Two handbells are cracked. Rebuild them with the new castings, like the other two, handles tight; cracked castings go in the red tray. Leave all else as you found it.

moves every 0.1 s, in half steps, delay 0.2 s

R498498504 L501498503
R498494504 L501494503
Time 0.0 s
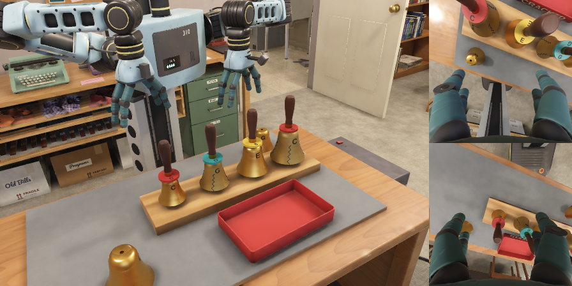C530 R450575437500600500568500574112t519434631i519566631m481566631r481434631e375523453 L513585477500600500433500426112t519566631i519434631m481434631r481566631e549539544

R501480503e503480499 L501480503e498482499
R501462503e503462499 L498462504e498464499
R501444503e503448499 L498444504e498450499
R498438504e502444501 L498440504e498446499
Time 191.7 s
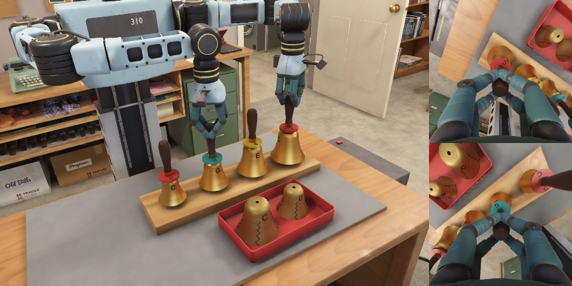C530 R491591436500600500406500534000t519495631i519505631m481506630r481495630e415537422 L546587465500600500432500427000t520503630i519492631m481494629r481504630e548538542

R498498502500644502500e501508504 L498498502498644500500
R498498502500644500500 L496498501500644500500e502496498
R496498501500642500500 L496496501500644498500
R496498499500642500500 L496496501500642500500
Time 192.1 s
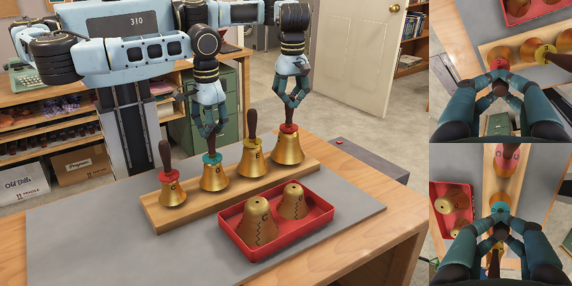C530 R491591436500600500471500596000t519495631i519505631m481506630r481495630e416538422 L547587466500600500401500511000t520503630i519492631m481494629r481504630e548538542

R496500499500642500500 L498498502500642500500
R496498501500644500500 L498498502500642500500
R498498502500644500500 L498498502500644500500
R498498502500618500500 L496496501500620500500
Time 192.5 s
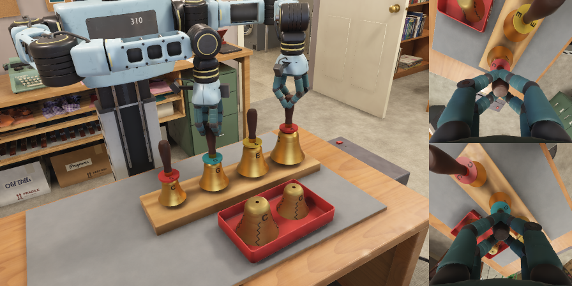C530 R491591436500600500551500586000t519495631i519505631m481506630r481495630e415538422 L547587466500600500441500581000t520503630i519492631m481494629r481504630e548538542

R498498502500574500500 L496496501500576500500
hold
hold
hold
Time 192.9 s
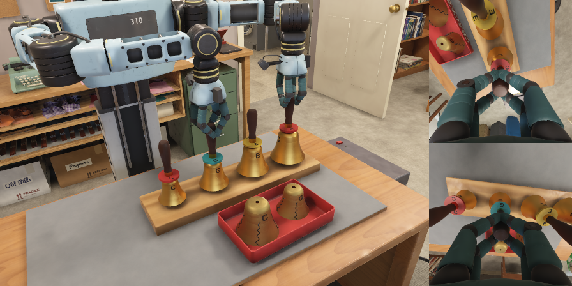C530 R491591436500600500586500550000t519495631i519505631m481506630r481495630e416538422 L546587466500600500488500599000t520503630i519492631m481494629r481504630e548538542

hold
R496498499500498500500t500515491i500477486m500478487r500520488 L498498502500496500500i500522487r500479488
R496498499500486500500t500509494i500484490m500485491r500513492 L498498502500486500500t499492495i500516491m500513493r500486492
R496498501500448500500t500497498i500499497m500499498r500499498 L498496502500448500500t499504499i500502497m500500499r500501498
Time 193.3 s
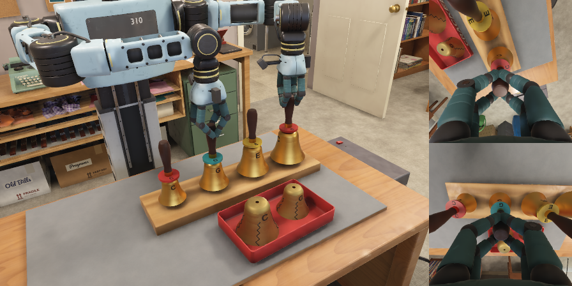C530 R491591436500600500587500549000t519495631i519505631m481506630r481495630e416538422 L546587466500600500490500600000t520503630i519492631m481494629r481504630e548538542

R498498502500406500500t500489501i500510500m500509501r500489501 L496496499500406500500t499512501i500492500m500491501r500511501
R498498502500376498500t500489501i500511501m500511501r500489501 L496496499500376500500t499512501i500491501m500490502r500513501e503496496
R496498501500364498500i500511501m500512502 L496496501500362500500t499510501i500489502r500513502
R496498501500358498500i500507500m500511501 L498498502500358500500t499506500i500494501m500495501r500511501
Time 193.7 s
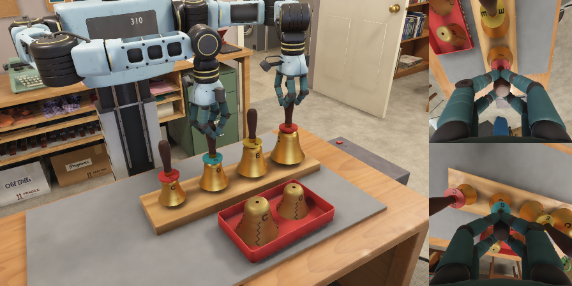C530 R491591436500600500559500581009t519487631i519513631m481509630r481488630e416538422 L546587465500600500449500586009t519513631i519488630m481488630r481511630e548538542

R498498502500356500500m500510501 L498498502500356500500t500502500i500498500r500504500
R498500500500356500500i500501500m500505501 L498500502500356500500r500499500
R498500500500358498500i500499500m500499500 L498500502500358500500t500499500
R496500501500358498500i500498500m500497500 L498498502500358500500
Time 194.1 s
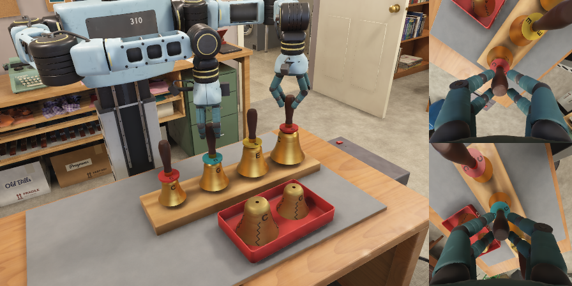C530 R491591436500600500481500598020t519483631i519519631m481520631r481483631e416537422 L546587466500600500402500521019t519518631i519483631m481483631r481519631e548538542

R496498501500358498500 L496498501500358500500
R496498501500356498500m500498500 L496498501500356500500e503496496
R498498502500356498500i500499500 L498498502500356500500
R498498502500356498500 L498498500500356500500
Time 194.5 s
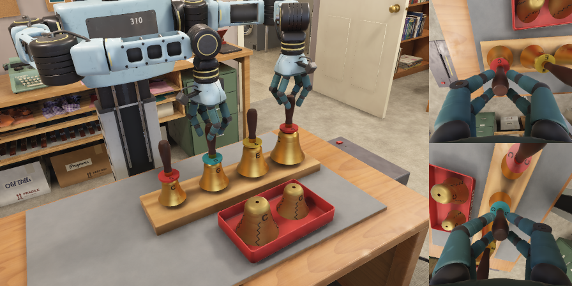C530 R491591436500600500415500552018t519483631i519517631m481518631r481483631e416537422 L546587466500600500418499442018t518517631i519483631m481483631r481517631e548538542

R498498502500358498500 L498498500500358500500
R498498502500358498500 L496498499500358500500
R496498499500358498500 L496498501500356500500
R496500499500356498500 L496498501500356500500
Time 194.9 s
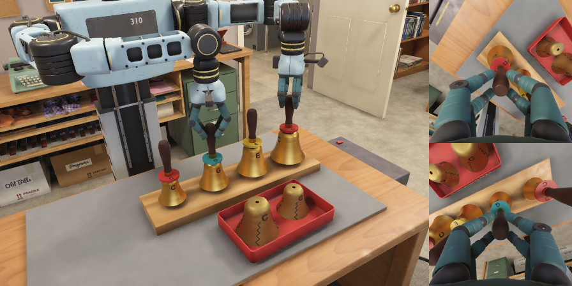C530 R491591436500600500404500472017t519483631i519517631m481517631r481483631e416537422 L547587466500600499488499401018t518517631i519483631m481483631r481517631e548538542

R496500501500356498500 L498498502502356500500
R498500502500356498500 L498498502502358500500e503496494
R498498502500358500500 L498498502500358500500
R498498500500358500500 L498498500500358500500
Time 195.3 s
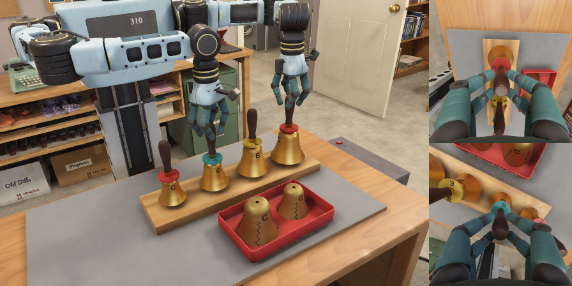C530 R491591436500600500456500410017t519483631i519517631m481517631r481483631e415537422 L546587466500600500565500424018t518517631i519483631m481483631r481517631e548538542

R498498502500358498500 L498498502500356500500
R496498501500356498500 L496498501500356500500
R496498501500356498500 L496498501500356500500
R496498499500356498500 L496498499500358500500
